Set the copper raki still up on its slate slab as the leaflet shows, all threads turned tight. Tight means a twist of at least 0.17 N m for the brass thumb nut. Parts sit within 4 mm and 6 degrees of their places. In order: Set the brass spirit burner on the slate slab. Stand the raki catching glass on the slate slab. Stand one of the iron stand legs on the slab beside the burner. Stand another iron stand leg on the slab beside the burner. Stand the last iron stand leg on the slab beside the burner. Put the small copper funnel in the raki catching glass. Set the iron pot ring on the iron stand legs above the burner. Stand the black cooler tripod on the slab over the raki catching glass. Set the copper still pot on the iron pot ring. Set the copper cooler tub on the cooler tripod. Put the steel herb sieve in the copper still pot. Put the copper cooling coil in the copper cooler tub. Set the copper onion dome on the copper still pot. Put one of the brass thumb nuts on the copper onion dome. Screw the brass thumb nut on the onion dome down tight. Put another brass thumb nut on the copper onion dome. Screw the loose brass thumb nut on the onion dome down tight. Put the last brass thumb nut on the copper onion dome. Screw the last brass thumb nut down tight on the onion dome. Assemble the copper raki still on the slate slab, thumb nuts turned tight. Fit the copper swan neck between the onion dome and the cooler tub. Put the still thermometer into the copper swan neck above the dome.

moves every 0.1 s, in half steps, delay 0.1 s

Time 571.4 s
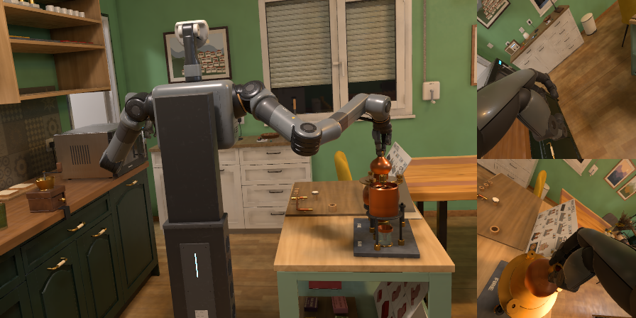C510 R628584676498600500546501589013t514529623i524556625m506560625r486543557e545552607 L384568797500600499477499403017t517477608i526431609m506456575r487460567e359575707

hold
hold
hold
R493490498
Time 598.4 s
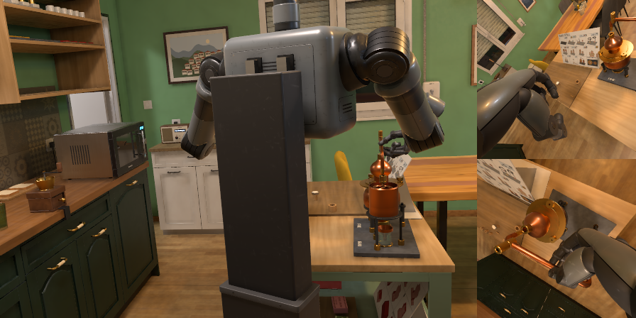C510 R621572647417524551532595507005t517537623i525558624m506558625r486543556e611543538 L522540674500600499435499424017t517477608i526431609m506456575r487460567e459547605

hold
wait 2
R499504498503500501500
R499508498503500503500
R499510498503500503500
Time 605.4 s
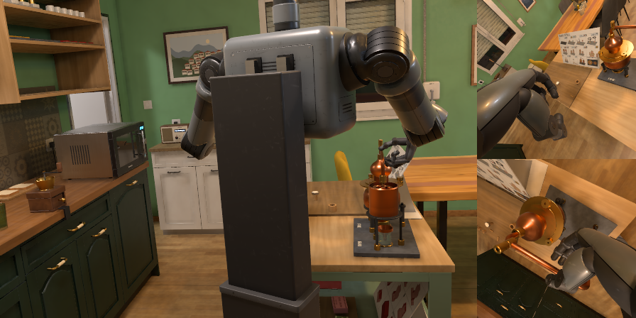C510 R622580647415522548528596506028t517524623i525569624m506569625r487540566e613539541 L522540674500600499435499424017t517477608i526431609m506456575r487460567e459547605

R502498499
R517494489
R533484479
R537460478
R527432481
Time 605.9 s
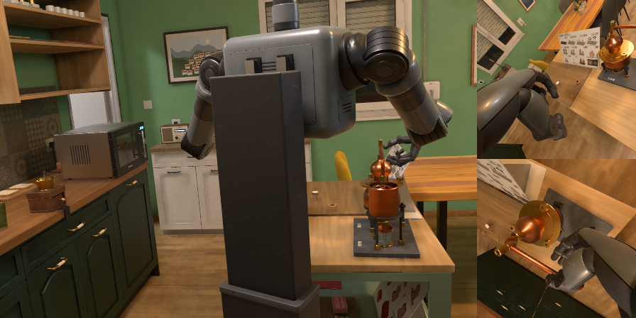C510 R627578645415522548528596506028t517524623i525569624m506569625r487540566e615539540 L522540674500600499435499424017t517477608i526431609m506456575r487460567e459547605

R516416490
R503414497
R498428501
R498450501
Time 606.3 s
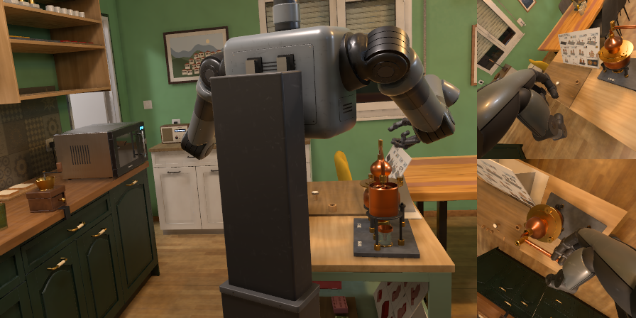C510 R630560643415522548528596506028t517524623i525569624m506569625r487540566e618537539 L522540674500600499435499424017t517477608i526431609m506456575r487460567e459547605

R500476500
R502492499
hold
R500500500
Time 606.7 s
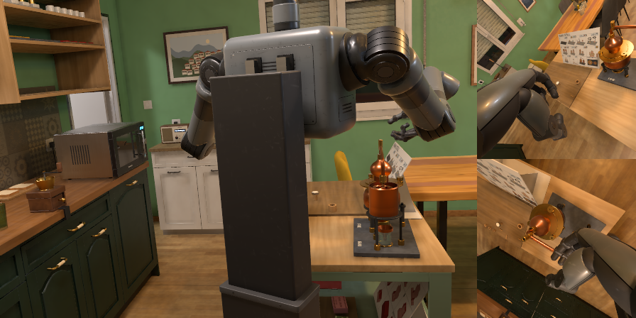C510 R630556643415522547528596506028t517524623i525569624m506569625r487540566e619536539 L522540674500600499435499424017t517477608i526431609m506456575r487460567e459547605

hold
B500500503
B500500508
B500500515
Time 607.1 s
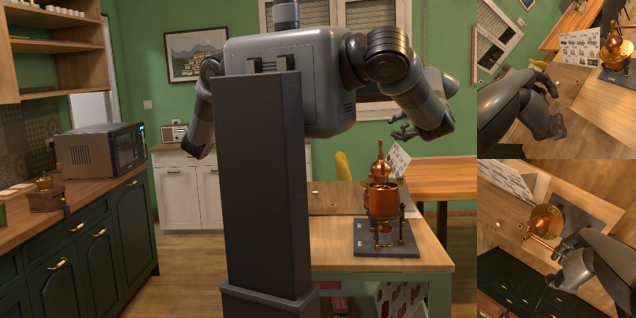C510 R630556643415522547528596506028t517524623i525569624m506569625r487540566e619536539 L522540674500600499435499424017t517477608i526431609m506456575r487460567e458547605

B500500522
R496500501 L496500501 B501500528
B501500534
B501500539
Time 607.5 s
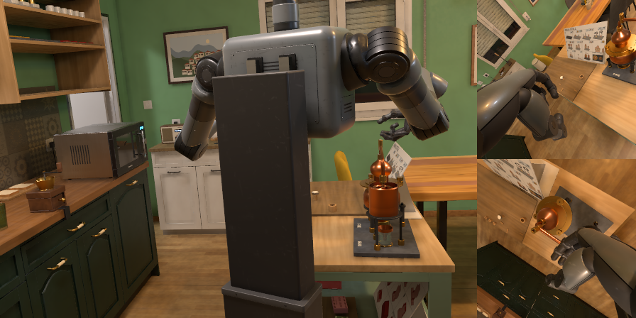C510 R620556651412522541527596508028t517524623i525569624m506569625r487540566e618536545 L511540674500600499441499419017t517477608i526431609m506456575r487460567e453547602

B500500544
R498498501 B501500548
L499500496 B501500553
B501500558
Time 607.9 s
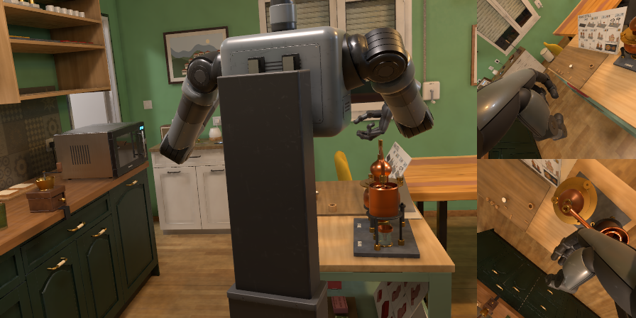C510 R601556664407522529526596511028t517524623i525569624m506569625r487540566e613536558 L489540672500600499452499412017t517477608i526431609m506456575r487460567e443547593

L498500501 B501500563
B501500567
R498500501 L497498499 B501500571
B501500574
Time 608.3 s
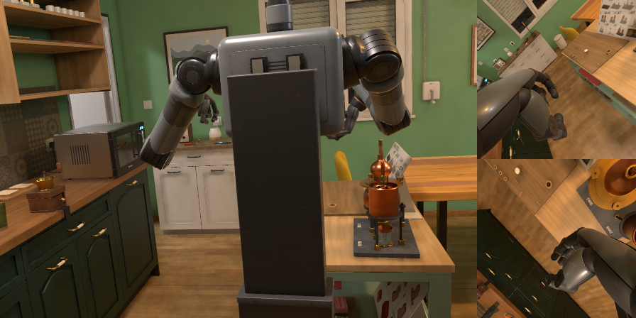C510 R572556677403522511524596516028t517524623i525569624m506569625r487540566e604536575 L461540664500600499470499405017t517477608i526431609m506456575r487460567e431547578

B501500577
L499500498 B501500580
B501500583
B502500585
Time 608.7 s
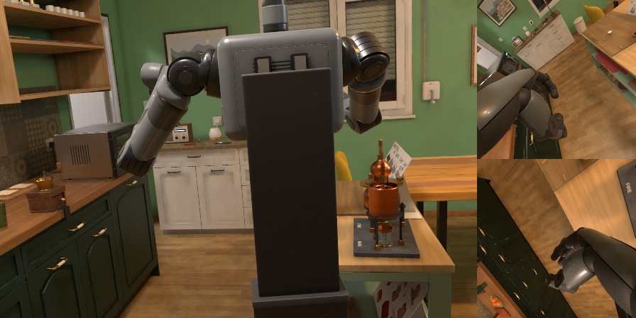C510 R534556686403522488519596521028t517524623i525569624m506569625r487540566e589536594 L428540647500600499493499400017t517477608i526431609m506456575r487460567e419547557

L499500498 B502500586
R499500498 B502500587
B501500587
R499498498 B501500587
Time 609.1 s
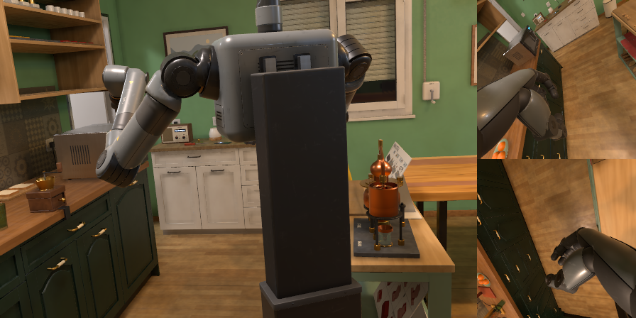C510 R490556685409522464513596525028t517524623i525569624m506569625r487540566e567536609 L398540620501600499518499402017t517477608i526431609m506456575r487460567e412548531

B501500587
B502500587
B502500586
B501500585
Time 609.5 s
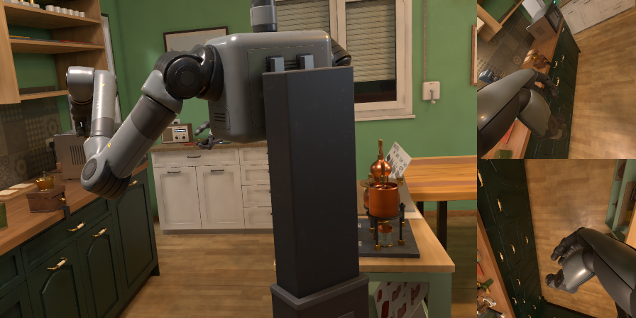C510 R448556672422522442506596528028t517524623i525569624m506569625r487540566e542536619 L376540587501600500543499410017t517477608i526431609m506456575r487460567e412548504

B501500582
B501500580
B502500577
B501500574
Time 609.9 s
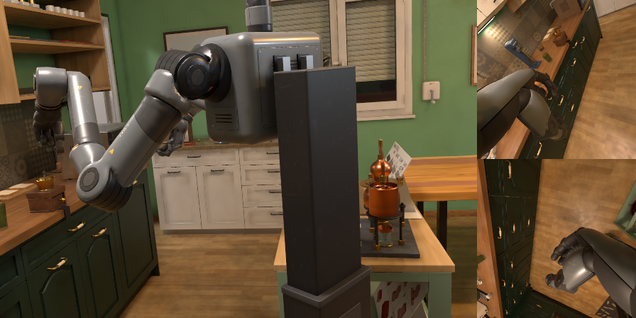C510 R413556651438522425500596529028t517524623i525569624m506569625r487540566e516536623 L364540551501600500563499423017t517477608i526431609m506456575r487460567e419548479

R503500501 B501500569
L501500502 B501500565
B501500561
B501500557
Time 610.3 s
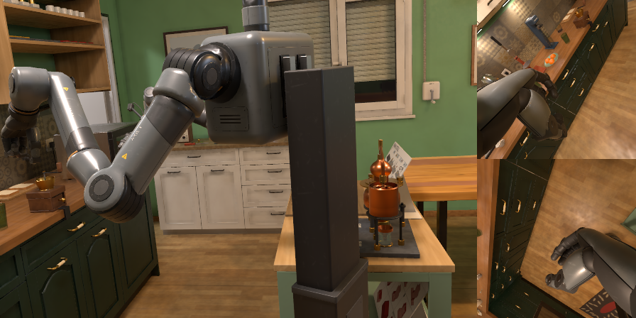C510 R388556628455522414494596528028t517524623i525569624m506569625r487540566e494536620 L360540519501600500578499437017t517477608i526431609m506456575r487460567e429548460

B501500552
B501500547
R501500502 L501500502 B501500541
B501500536
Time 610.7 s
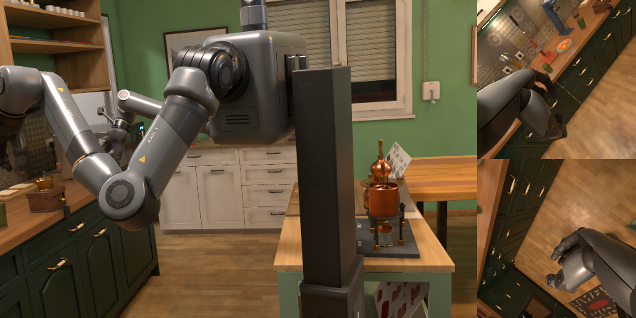C510 R374556609467522408490596527028t517524623i525569624m506569625r487540566e478536615 L361540498501600500586499448017t517477608i526431609m506456575r487460567e439548446

R501500504 L501498504 B501500530
B500500525
B500500519
R503498501 B500500513
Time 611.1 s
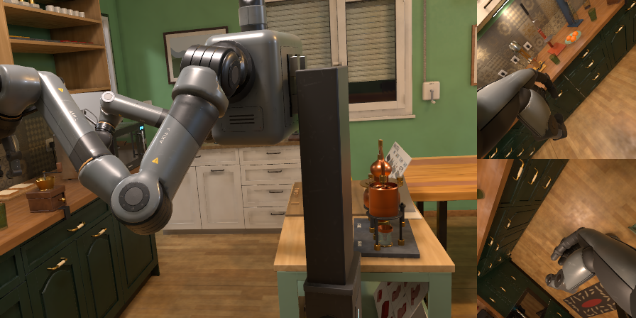C510 R366556594476522405487596526028t517524623i525569624m506569625r487540566e469536612 L364540482501600500590499457017t517477608i526431609m506456575r487460567e446548440

R503498503 L501500502 B500500506
L499500503 B501500500
B505500495
B510500489
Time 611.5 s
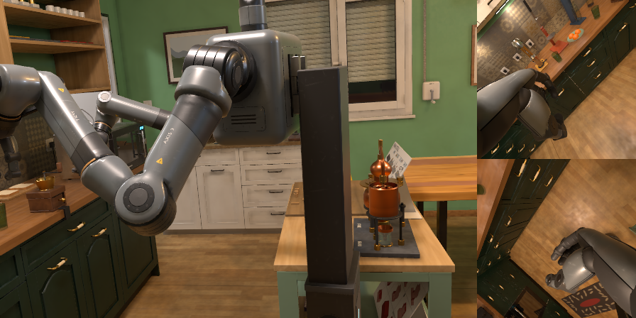C510 R365555592478522405487596525028t517524623i525569624m506569625r487540566e467536610 L365540480501600500591499459017t517477608i526431609m506456575r487460567e448547438

B515500483
R494504502 B520499478
R497504503 L495502504 B526499474
B531499470
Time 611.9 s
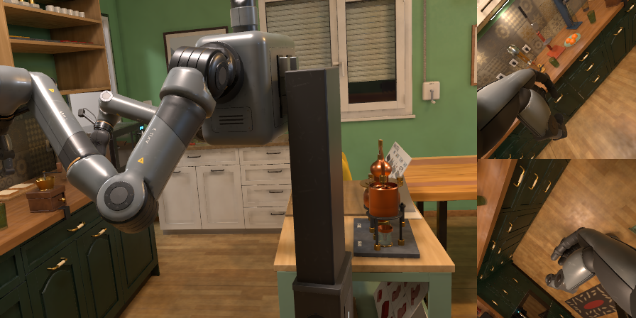C510 R362555603472522406488596526028t517524623i525569624m506569625r487540566e466536615 L356540491501600500589500454017t517477608i526431609m506456575r487460567e439547443

L498500505 B535499467
B539499461
R499500503 B543498456
B547498451
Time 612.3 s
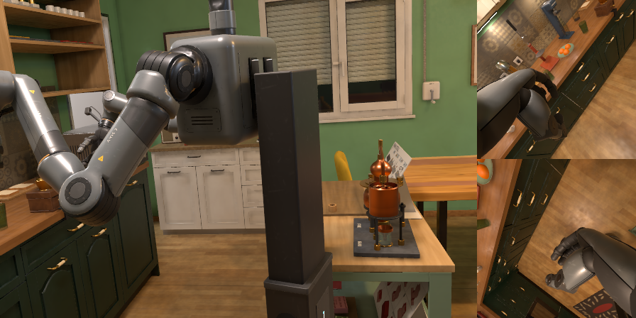C510 R358556625463522410491596527028t517524623i525569624m506569625r487540566e462536625 L339540515501600500583499445017t517477608i526431609m506456575r487460567e418547457

B551497448
R500502506 L500500506 B554497445
B557497442
B560496440
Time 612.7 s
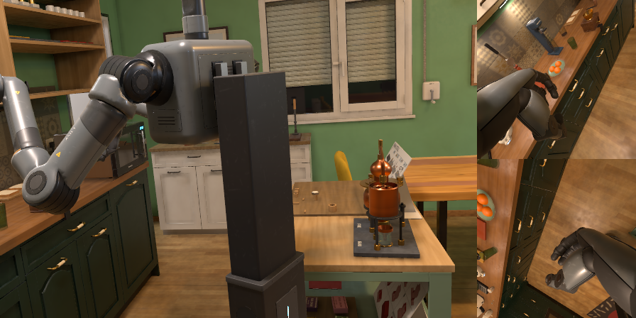C510 R356556659449522417496596528028t517524623i525569624m506569625r487540566e460536641 L320540553501600500573499432017t517477608i526431609m506456575r487460567e389547483

B562496437
B564496435
B566496435
B567495432
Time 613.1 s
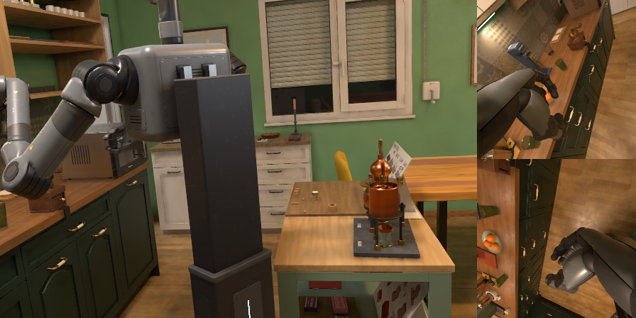C510 R362556699434522429501596529028t517524623i525569624m506569625r487540566e459536661 L306540602501600500559499419017t517477608i526431609m506456575r487460567e360547519

L501500504 B567495431
B568495432
B568495433
B567495433
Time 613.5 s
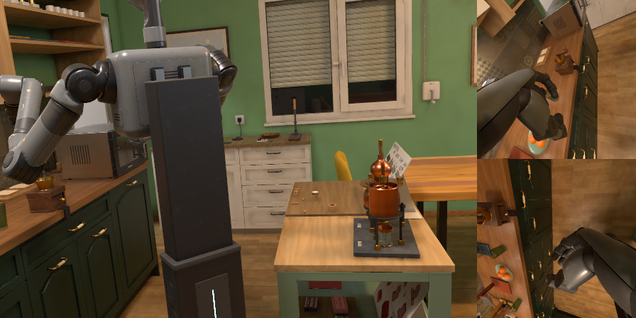C510 R374556735422522442507596528028t517524623i525569624m506569625r487540566e464536683 L301540650501600500543499410017t517477608i526431609m506456575r487460567e337547564

B566495434
B565496436
B564496437
B562496438
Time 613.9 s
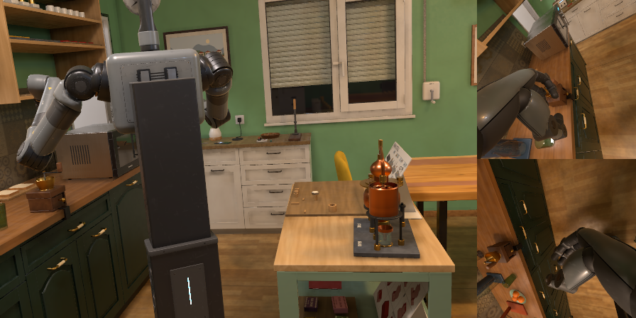C510 R398556777410522461513596526028t517524623i525569624m506569625r487540566e472536703 L307540710501600499521499402017t517477608i526431609m506456575r487460567e324547613

B559496439
B556496444
B553497448
B550497452
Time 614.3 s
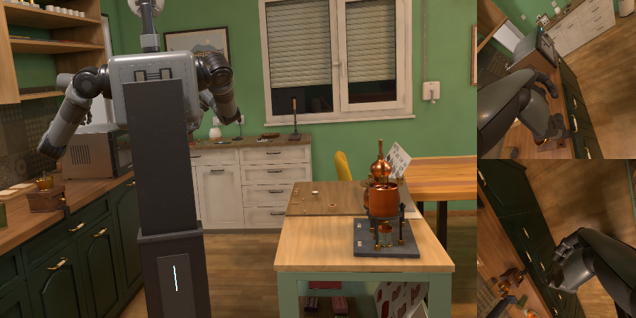C510 R424556805405522479517596523028t517524623i525569624m506569625r487540566e483536719 L323541757501600499502499400017t517477608i526431609m506456575r487460567e321547658

L500498494 B546497456
R499498496 B542498460
B538498466
B533498470
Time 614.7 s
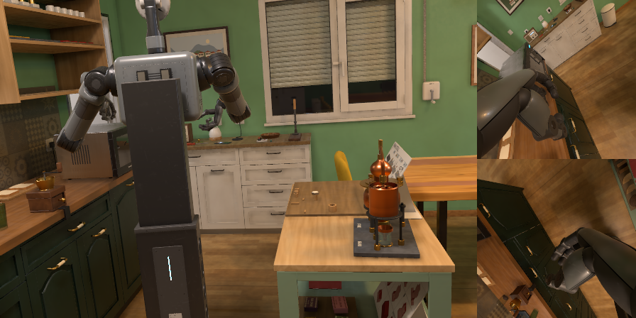C510 R447556823403522492520596520028t517524623i525569624m506569625r487540566e494536729 L340540789500600499488499401017t517477608i526431609m506456575r487460567e324547693

B529499474
B524499481
B519499486
R494498496 L494498496 B513499489
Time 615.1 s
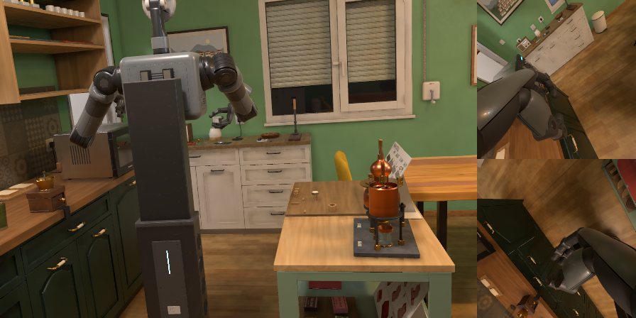C510 R462556833402522500522596518028t517524623i525569624m506569625r487540566e502536736 L353540808500600499480499402017t517477608i526431609m506456575r487460567e329547715

B509499494
B504499497
hold
hold
